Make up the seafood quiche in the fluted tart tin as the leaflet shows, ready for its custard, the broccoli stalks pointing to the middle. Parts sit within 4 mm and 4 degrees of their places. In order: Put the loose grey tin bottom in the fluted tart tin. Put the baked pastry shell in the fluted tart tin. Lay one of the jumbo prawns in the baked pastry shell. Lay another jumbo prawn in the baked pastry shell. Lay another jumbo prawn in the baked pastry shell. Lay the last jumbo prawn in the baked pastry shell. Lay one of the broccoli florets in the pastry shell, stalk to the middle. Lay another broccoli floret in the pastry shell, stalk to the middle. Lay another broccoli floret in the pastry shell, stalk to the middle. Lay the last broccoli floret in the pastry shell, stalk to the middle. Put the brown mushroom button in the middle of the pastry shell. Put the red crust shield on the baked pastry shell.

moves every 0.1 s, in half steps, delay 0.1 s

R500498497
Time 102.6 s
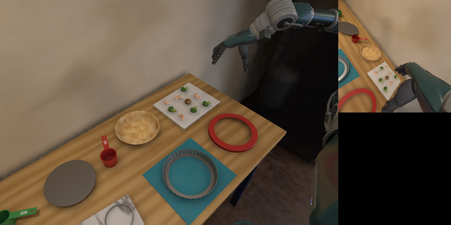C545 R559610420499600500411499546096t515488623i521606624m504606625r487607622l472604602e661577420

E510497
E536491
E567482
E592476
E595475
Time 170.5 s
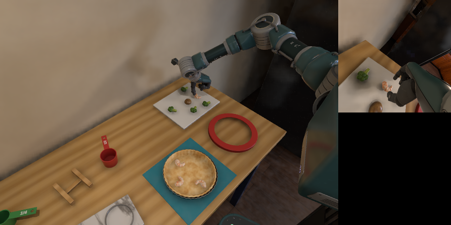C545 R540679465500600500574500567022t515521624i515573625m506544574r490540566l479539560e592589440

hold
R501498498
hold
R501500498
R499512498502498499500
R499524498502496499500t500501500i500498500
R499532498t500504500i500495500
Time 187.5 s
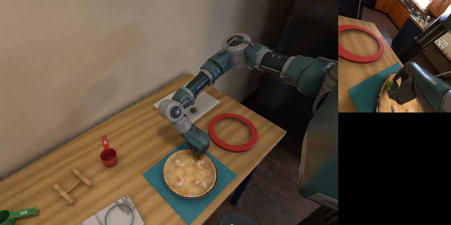C545 R530677371500600500595500469015t515526624i515567625m506545563r490543556l478542551e563600424

R475500391500474500500
R478502400500476500500
R481506416501480502500
R485510438501484502500
R492512459498490501500
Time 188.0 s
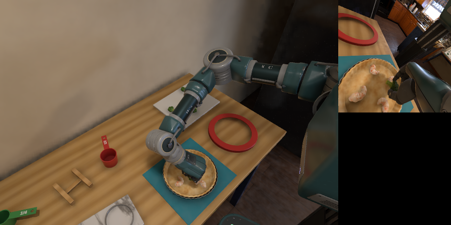C545 R524677346500600500600500490015t515526624i515567625m506545563r490543556l478542551e545603404

R497512476498494501500
R499508490
R501504496
hold
hold
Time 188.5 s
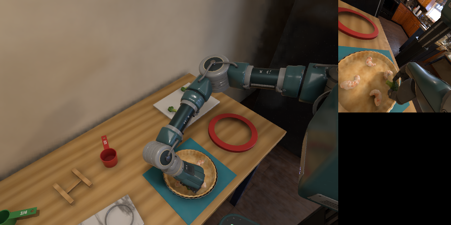C545 R523680340500600500600500496015t515526624i515567625m506545563r490543556l478542551e543605398

hold
R502512501500498500500
R503524503500496500500
R503532503500496500500
R500530500
R502522499t500512497i502488497
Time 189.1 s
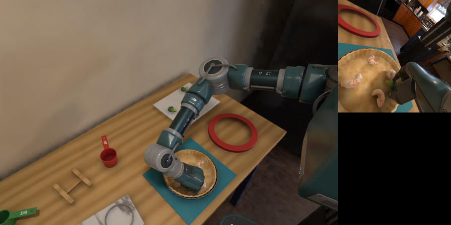C545 R523684340500600499600500498015t515526624i515567625m506545563r490543556l478542551e543607398

R501512498t500509498i502491498
Rt500503499i501497499
Rt501499500i499500500
Rt500499500i499501500
Rt500498500i499502500
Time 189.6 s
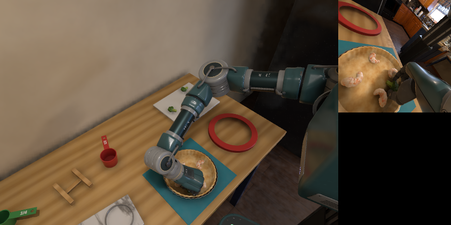C545 R523687340500600500600500498017t515525624i515568625m506545563r490543556l478542551e543609397

Rt500498500i500502500
Rt500497500i500503500
Rm500499503r500498502l500499502
Rm500498507r500497504l500498503
Rt500499500i500501500m500498507r500498506l501498506
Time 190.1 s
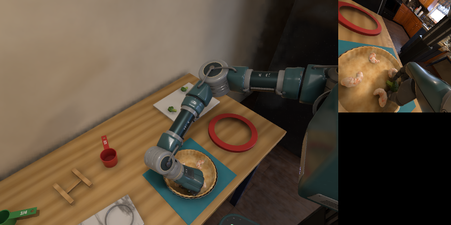C545 R523687340500600499600500498021t515522624i514572625m506545565r490542557l478541552e543609397

Rm500499507l500500504
Rm500500502l500500503
Rm500500502r500500502l500500502
Rm500500502r500500502
Rr500500502
Rm500501502r500500502l501500501
R501488498r500500502
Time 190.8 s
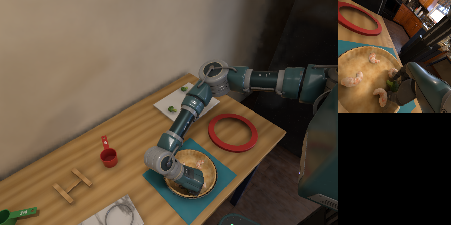C545 R523687340500600499600500498021t515521624i515573625m506543573r490540564l478540558e543609397

R501470498
R502456512t500495500i500505500l500499501
R505454538502504499500
R509464570502510499500
R512478595500514500500
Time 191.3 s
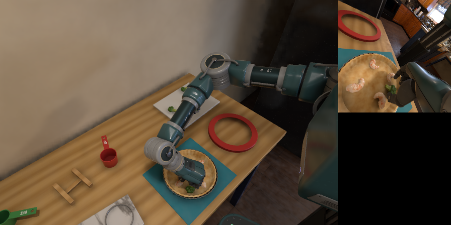C545 R523678345500600500600501496028t515517624i515577625m506544574r490540566l479539560e544604401

R515490610500516500500
R514496615500516500500
R514498615500516500500
R514498615500516500500
R514498615502516499500
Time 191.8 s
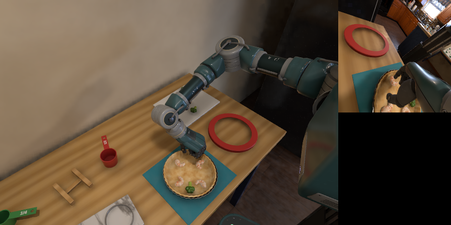C545 R526676374499600499598501482029t515517624i515578625m506544574r490540566l478539560e558600420

R512498615502514499500
R512498614502514499500
R514498615502516499500e550488533
R514498615502516499500e546490528
R514498615500516500500e541490523
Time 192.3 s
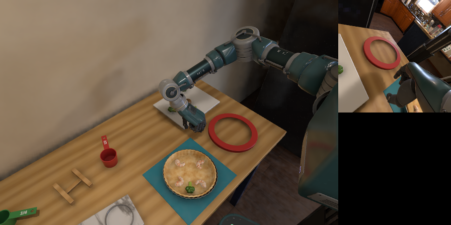C545 R530676404500600500595500469029t515517624i515578625m506544574r490540566l478539560e573597432

R514498613500516500500
R512498615502516499500
R512500607502514499500
R512504593502512499500
R508506569502510501500
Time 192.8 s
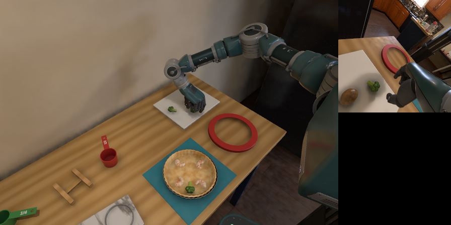C545 R533676433500600499590500457029t515517624i515578625m506544574r490540566l478539560e582596436

R506510546502506501500
R503510524
R502510508
hold
R501502498
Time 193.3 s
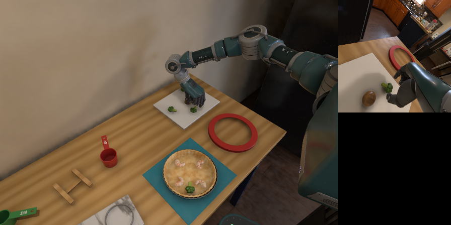C545 R534679442500600500588500453029t515517624i515578625m506544574r490540566l478539560e582598436

hold
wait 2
R501510496
R501524496t500503500i500497500
R501536496t500506500i500495500
R499536498i500495500
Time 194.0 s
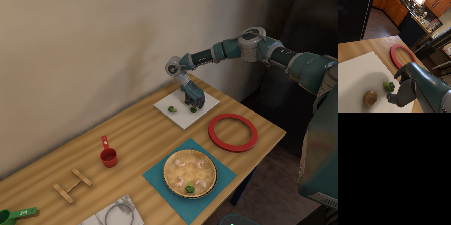C545 R534682442500600500588500453027t515518624i515576625m506544574r490540566l478539560e581599435

R501526498t500504500i500495500
R501514498500500500500t500503500i500495500
Rt500503500i500494500
Rt500503500i500494500
Rt500504500i500494500
